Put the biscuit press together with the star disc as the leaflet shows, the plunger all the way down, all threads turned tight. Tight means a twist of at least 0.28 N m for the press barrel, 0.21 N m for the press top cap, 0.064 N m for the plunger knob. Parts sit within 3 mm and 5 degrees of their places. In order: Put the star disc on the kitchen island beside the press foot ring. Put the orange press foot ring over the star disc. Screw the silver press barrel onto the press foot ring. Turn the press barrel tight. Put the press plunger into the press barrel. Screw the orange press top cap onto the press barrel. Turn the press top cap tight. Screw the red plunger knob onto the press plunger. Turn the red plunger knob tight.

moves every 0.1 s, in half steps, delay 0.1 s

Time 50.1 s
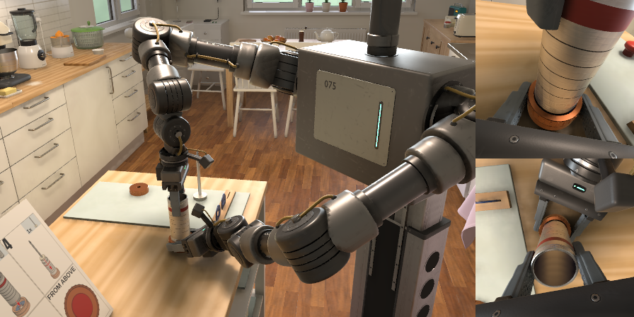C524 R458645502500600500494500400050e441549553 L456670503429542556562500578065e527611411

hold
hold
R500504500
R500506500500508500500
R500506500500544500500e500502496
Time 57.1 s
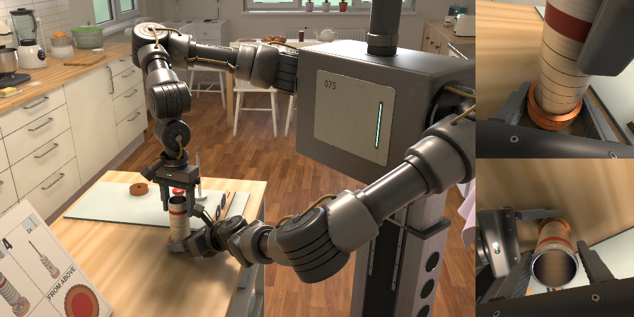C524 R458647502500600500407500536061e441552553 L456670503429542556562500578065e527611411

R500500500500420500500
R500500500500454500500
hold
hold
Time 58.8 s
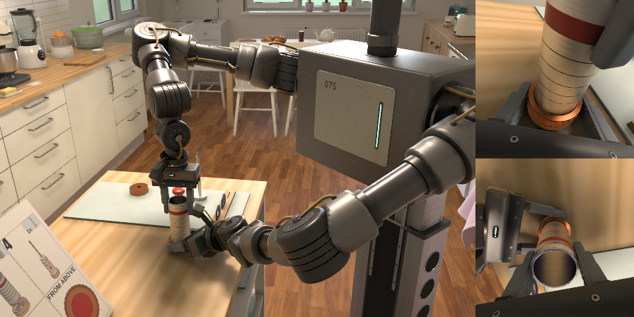C524 R458647502500600501403500526051e441551553 L456670503429542556562500578065e527611411

R500500500499616502500e499500502
R500500500499616502500
R500500500500618500500
R500500500500618500500
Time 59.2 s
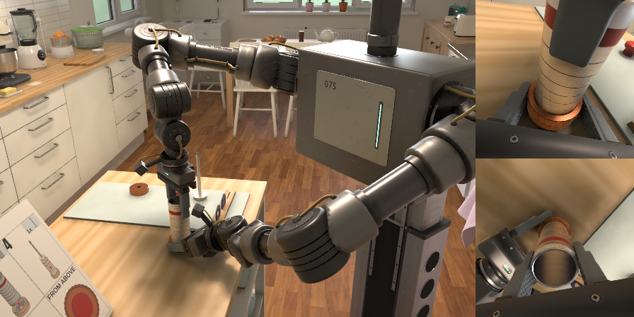C524 R458647502500600500447500585051e441552553 L456670503429542556562501578065e527611411

R500500500500616500500e501502498
R500500500499616502500
R500500500502618501500
R500500500502618501500e500502496
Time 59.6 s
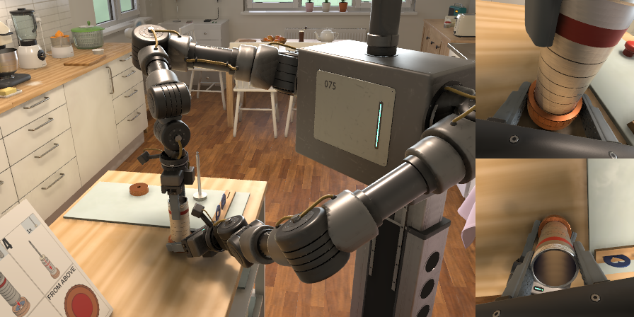C524 R458648501500600500521500598051e441553554 L455670503429542556562501578065e527611411

R500500500500616500500
R502500501500616500500
R502500501502616501500e499502497
R500500500502618501500
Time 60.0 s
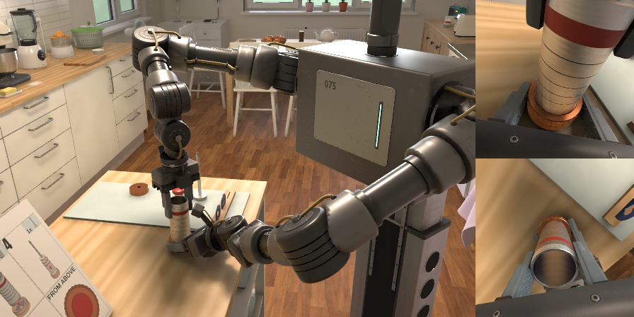C524 R458648502500600500582500557051e440554554 L456670503429542556562500578065e527611411

R500500500502616501500
R500500500500618500500e501502498
R502500501500616500500
R502500501500614500500
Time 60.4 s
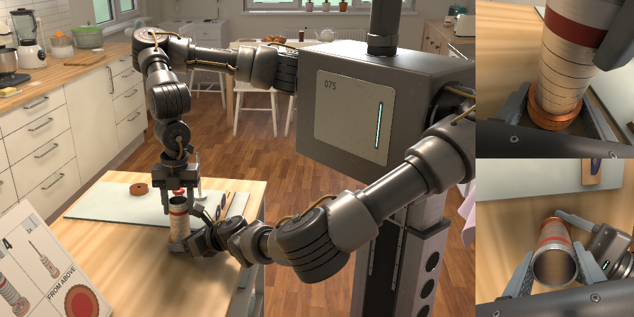C524 R458648501500600500599500484051e440555554 L456670503429542556562500578065e527611411

R502500501500600500500
R500500500500580500500e501498498
R500500500501548498500
hold
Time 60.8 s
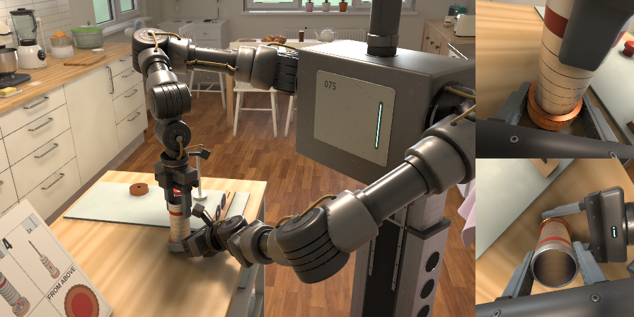C524 R458648502500600500572500431051e440555554 L456670503429542556562500578065e527611411

hold
R502500501
R502500501500500500510
hold
hold
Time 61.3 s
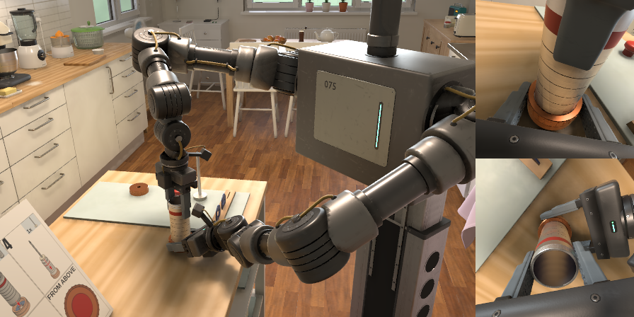C524 R458648502500600500569500428052e440555554 L456670503429542556562501578065e527611411

hold
hold
R500500500500474500500
R500500500500432500500
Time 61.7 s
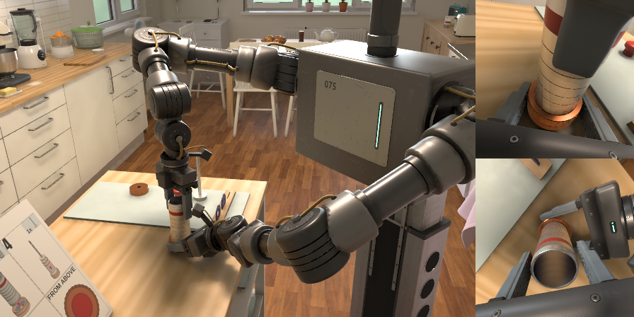C524 R458648502500600500569500428061e440555554 L456670503429542556562500578065e527611411

R500500500500398500500
R500500500500386500500e501494496
R500500500500384500500
R501498498500382500500
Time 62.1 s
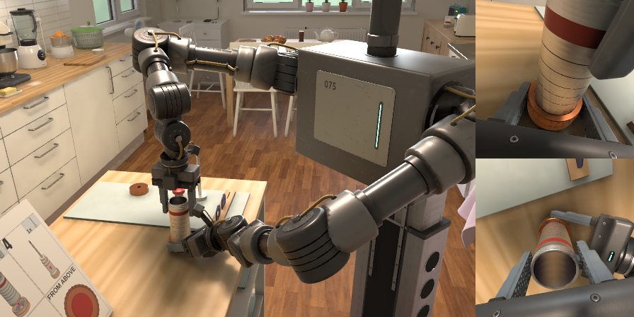C524 R458648502500600500599500483061e440555554 L456670503429542556562500578065e527611411

R501498498500384500500
R500500500500384500500e501494496
R500500500500384500500
R500500500500384500500
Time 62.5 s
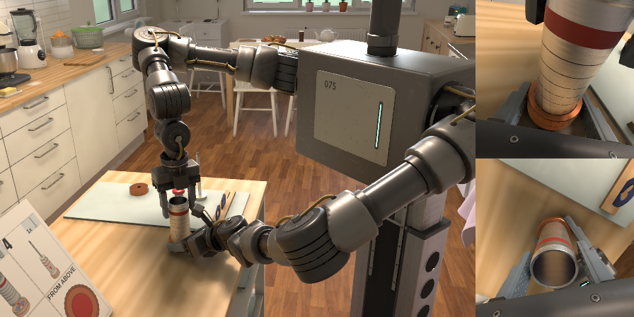C524 R458648502500600500583500555061e440554554 L456670503429542556562500578065e527611411

R500498500500384500500
R500500500500384500500e501494496
R500500500500384500500
R500500500500384500500
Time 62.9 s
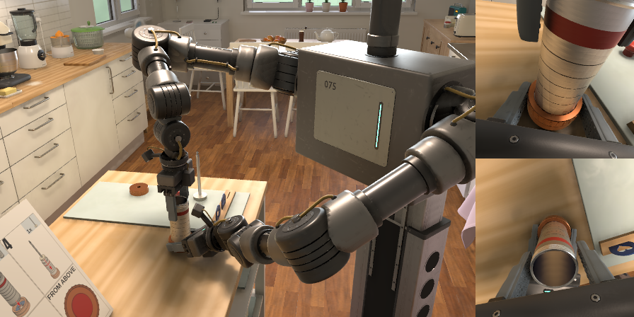C524 R458648502500600500522500597061e441553554 L456670503429542556562500578065e527611411

R500500500500384500500
R500500500500382500500e500494500
R500500500500384500500
R501498498500384500500
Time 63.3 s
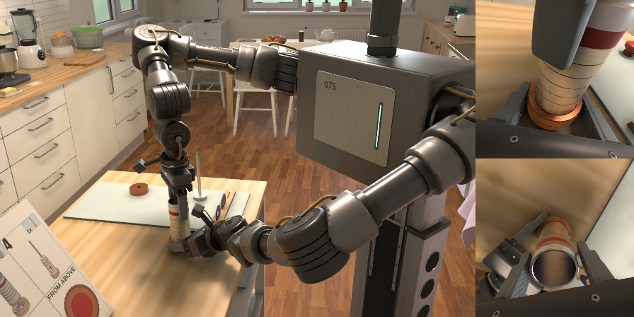C524 R458648502500600500449500586061e441553553 L456670503429542556562500578065e527611411

R503500499500384500500
R500500500500384500500e500494500
R500500500500392500500
R500498500500406500500
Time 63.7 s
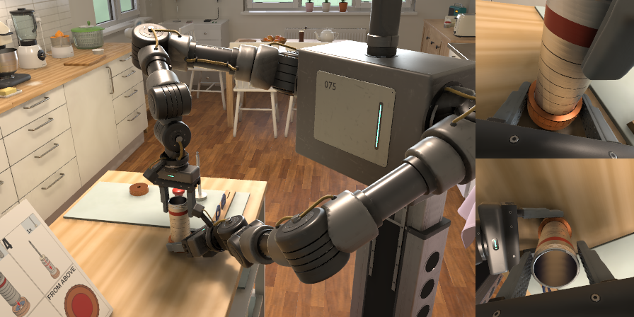C524 R458648502500600500404500528061e441552553 L456670503429542556562500578065e527611411

R501500498500436500500
R500500500500468500500
R500500500
R500500500498500499495
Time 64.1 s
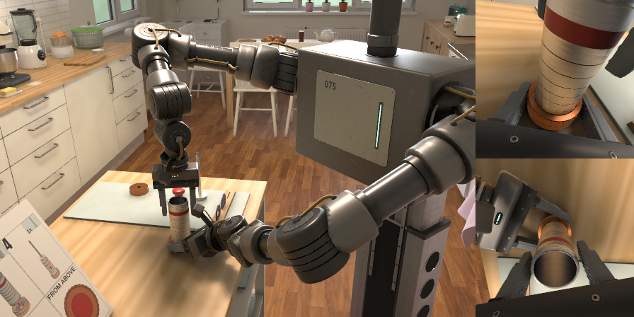C524 R458648502500600500400500491061e441552553 L456670503429542556562500578065e527611411

hold
R500500500500500500495
R502498501500500500495
R502498501500500500495
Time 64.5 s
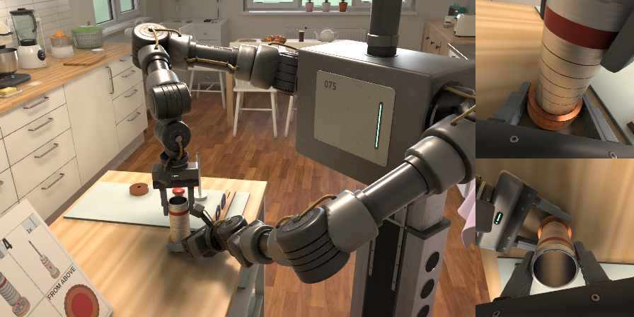C524 R458648502500600500400500491051e441552553 L456670503429542556562500578065e527611411

R500500500500500500495
R500500500
R500500500500500500495
hold
R500500500500526500500
R500500500500568500500e501496498
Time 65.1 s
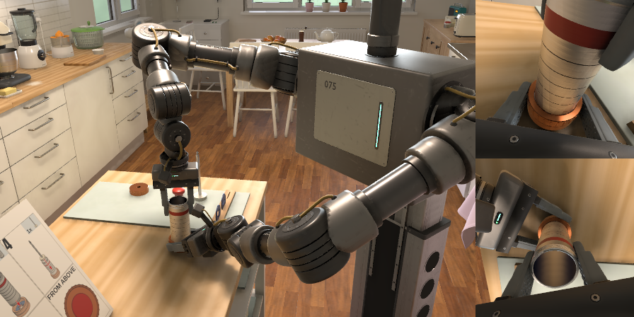C524 R458648502500600500400500492051e441552553 L456670503429542556562500578065e527611411

R500500500500600500500
R500500500500614500500
R500500500500616500500
R500500500500614500500e501502498
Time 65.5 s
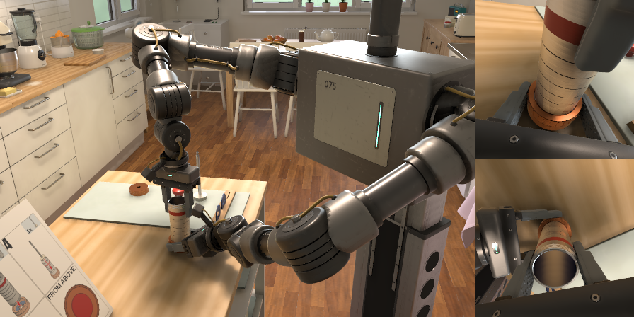C524 R458648502500600500415500552051e441552553 L456670503429542556562500578065e527611411

R502500501500614500500
R502500501500616500500
R500500500500616500500
R500500500500616500500e500500500
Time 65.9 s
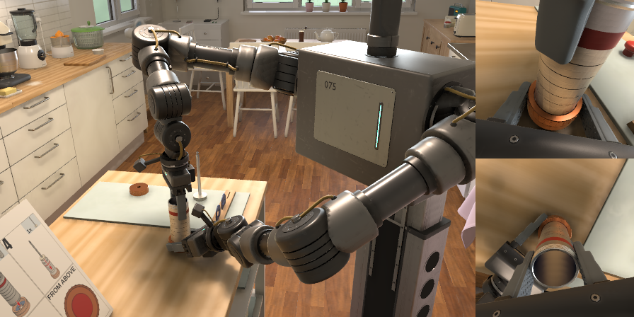C524 R458648502500600500473500596051e441553554 L456670503429542556562501578065e527611411

R500500500500616500500
R500500500500616500500
R500500500500616500500
R500500500500616500500e500502496
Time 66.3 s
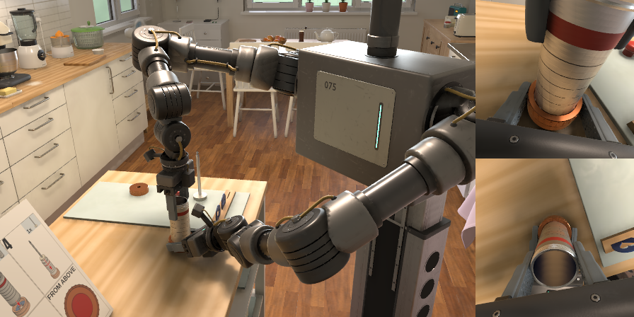C524 R458648502500600500546500589051e441554554 L456670503429542556562500578065e527611411

R500500500500616500500
R500500500500616500500
R502500501500616500500
R502500501500616500500e501502496
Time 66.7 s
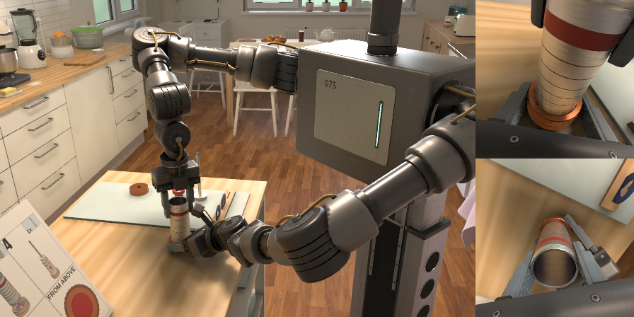C524 R458648501500600500594500534051e440554554 L456670503429542556562500578065e527611411

R502500501500602500500
R500500500500580500500
R500500500500554500500
R500500500500526500505
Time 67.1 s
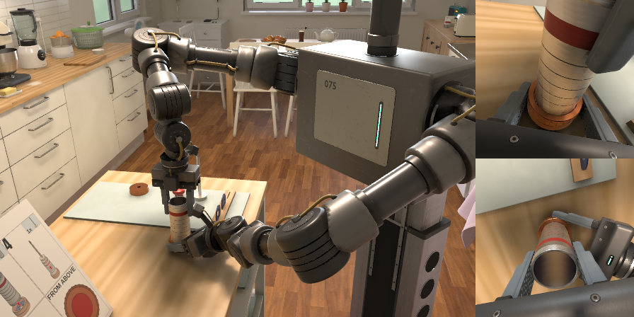C524 R458648502500600500597500475050e440555554 L456670503429542557563500578065e527611411

R500500500
hold
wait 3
R500500500500504500522
hold
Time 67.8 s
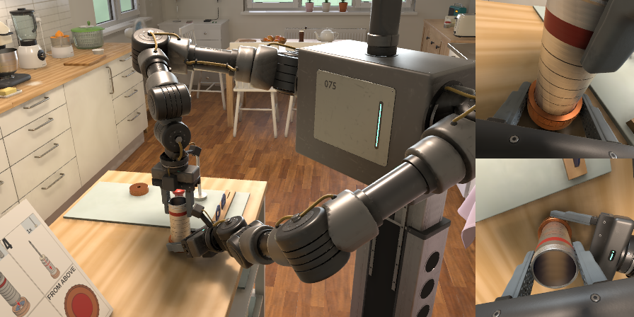C524 R458648502500600500595500469050e440555554 L456670503430542557563500577065e527611411

hold
hold
R500498500
R500492500
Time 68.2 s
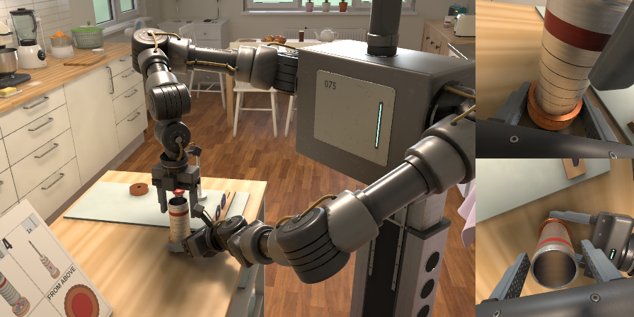C524 R458648502500600500595500468072e440555554 L455670503429542556562500578065e527611411

R500482500
R502466501
R502454501e509462506
R501448498e511450504
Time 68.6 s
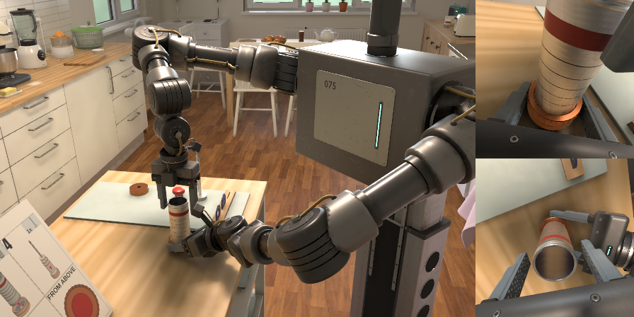C524 R458644502500600500595500468072e441553555 L455670503429542556562500578065e527611411

R501450498e514442502
R500460500e514452503
R500472500e509470506
hold
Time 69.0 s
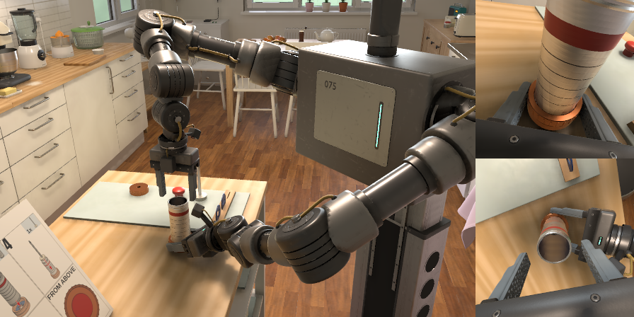C524 R458636502500600500595500468072e443544555 L456670503429542556562500578065e527611411

R500494500
hold
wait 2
R501500498 L501500498 B500500499
R500500496 L500500496 B500500497
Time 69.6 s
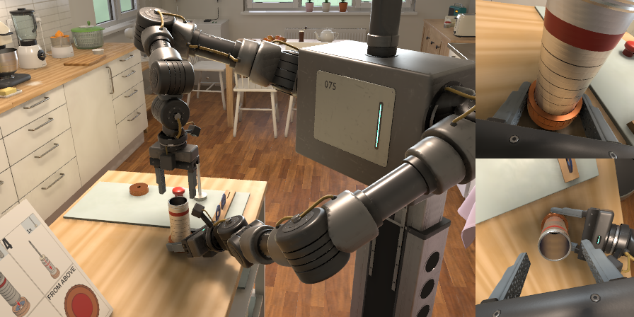C524 R458634502500600500595500468072e443542556 L456670503429542556562500578065e527611411

R499500491500498500500 L499500493500498500500 B499500494
R498500488 L499500491 B499500490
R498500488500496500500 L498500488500498500500 B499500486
R499500487 L498500484500496500500 B499500483
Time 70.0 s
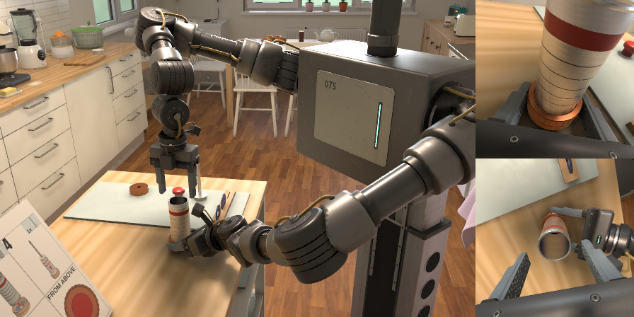C524 R458634503500600500594500467072e444542557 L456670504429542557563500578065e526611411

R497500480500496500500 L496500479 B498500482
R497500471500494500500 L498500473500494500500 B498500480
R497500464500492500500 L496500466500492500500 B498500478
R498500462500492500500 L498500462500492500500 B498500477
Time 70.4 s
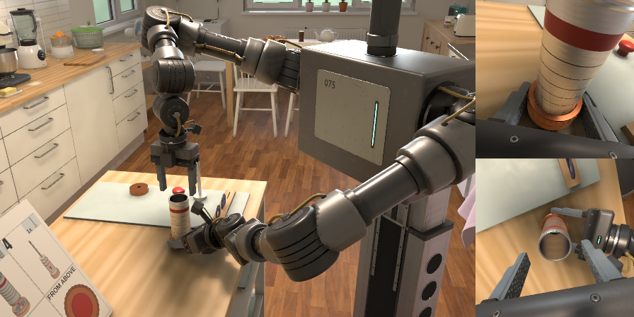C524 R458635506500600500594500465072e447542560 L456670507431542559565500576065e523611412

R497500460500492500500 L495500459500492500500 B498500476
R496500457500490500500 L496500455500492500500 B498500476
R496500455500490500500 L495500455500490500500 B498500476
R497500454499490502500 L495500453500490500500 B498500477
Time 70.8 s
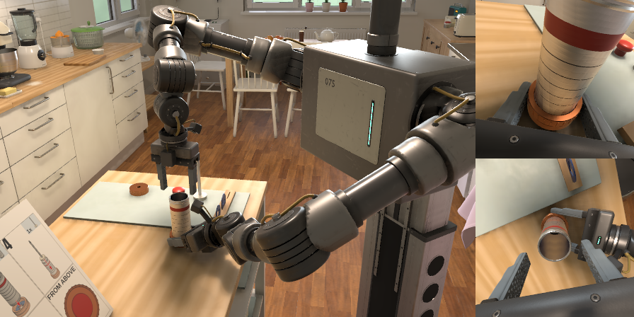C524 R458635507500600501593500464072e451542562 L456670509432542559566500575065e519611412

R497498454499490502500 L495500455500490500500 B498500479
R496498455498492499500 L496498455500490500500 B498500481
R497500458498492499500 L496498457500490500500 B498500483
R499500461500492500500 L497500460500492500500 B498500484
